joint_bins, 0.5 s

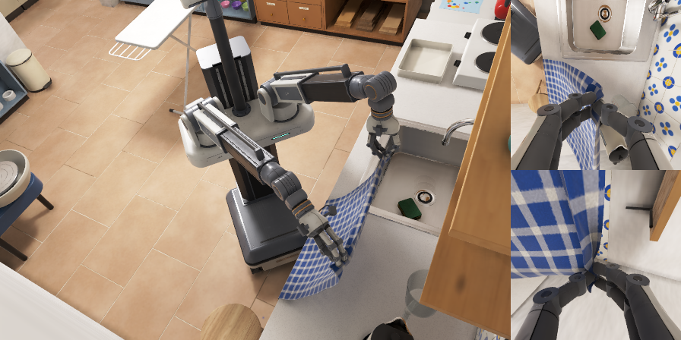R joints -16 108 270 0 -40 -12, 902 69 1318, 89 25 -37, 30 29 91, 0, tips 0 -10 145, 12 3 146, -12 4 148. L joints 16 124 251 0 -113 -152, 630 341 1328, 17 5 -98, 70 70 16, 0, tips 0 4 145, 12 -7 146, -12 -9 146. Torso joints 689. Camera 1329 -107 2336, -62 4 -78, 28 94 -17

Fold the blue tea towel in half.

128 130 128 127 132 132 0 128 128 128 128 128 128 128 128 128 128 132 132 127 127 127 0 128 128 128 128 128 128 128 128 128 128
